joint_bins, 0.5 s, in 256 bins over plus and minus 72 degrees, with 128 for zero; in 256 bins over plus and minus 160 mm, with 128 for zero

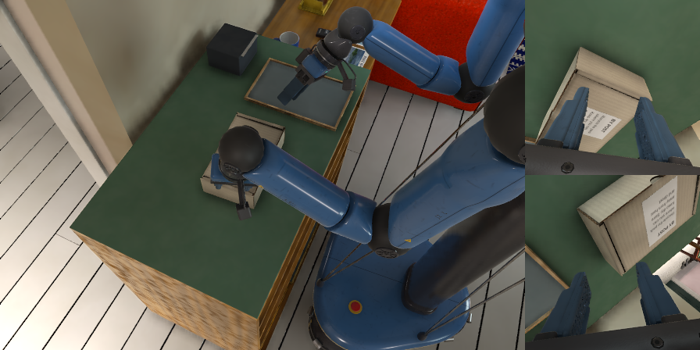R joints -11 -11 130 17 -83 31, 448 -75 143, 49 40 -77, 14 84 52, 50. L joints 5 6 120 14 -113 -68, 480 200 139, 22 -21 -95, 93 35 13, 50. Torso joints 744. Base. Camera 261 594 903, 19 -49 -85, -93 -36 0

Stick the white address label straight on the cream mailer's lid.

128 128 128 128 128 128 135 145 129 130 139 128 132 137 128 128 128 128
